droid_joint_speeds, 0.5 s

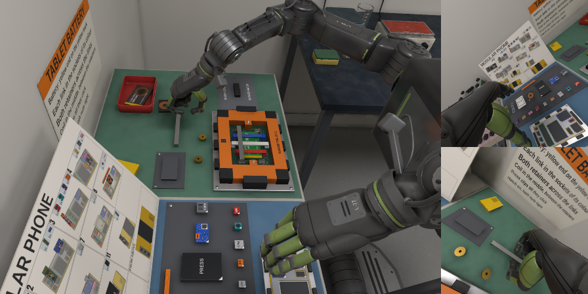R joints 96 41 -93 88 69 -69 52, 598 -194 66, -6 0 -100, 100 0 -6, 7, tips 18 31 107, 18 63 108, 7 43 74, -9 40 65, -22 39 59. L joints 114 70 -72 118 89 -97 47, 409 296 248, 0 0 -100, -100 0 0, 96, tips 15 12 123, 21 -106 124, 4 -106 125, -13 -107 122, -28 -104 102. Torso joints 334. Base. Camera 575 534 710, -7 -68 -73, -100 3 7

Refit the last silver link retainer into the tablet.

[-0.17, -0.08, -0.06, -0.26, -0.05, 0.23, -0.10, 0.93, 0.000, 0.000, 0.000, 0.000, 0.000, 0.000, 0.000, 0.000, 0.000, 0.000, 0.000, 0.000, 0.000, 0.000, 0.000, 0.00, 0.01, 0.00, 0.01, 0.00, 0.01, 0.00, 0.00, 0.000, 0.000, 0.000, 0.000, 0.000, 0.000, 0.000, 0.000, 0.000, 0.000, 0.000, 0.000, 0.000, 0.000, 0.000, 0.004, 0.000, 0.000, 0.000]
